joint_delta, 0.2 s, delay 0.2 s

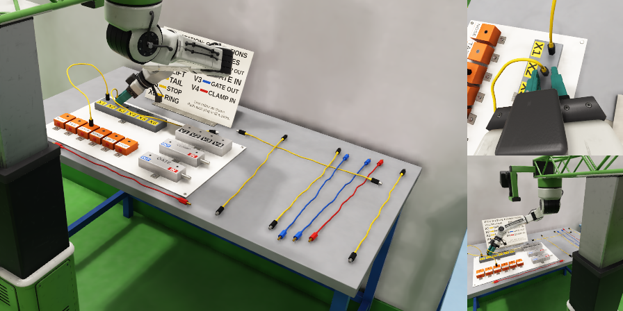R joints 15 67 -108 94 98 -37 -47, 710 393 906, -29 66 -70, 92 40 0, 26. Torso joints 549. Base. Camera -672 -840 1813, 75 39 -53, 51 -86 8

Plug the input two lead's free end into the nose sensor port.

R515508503514504491500500
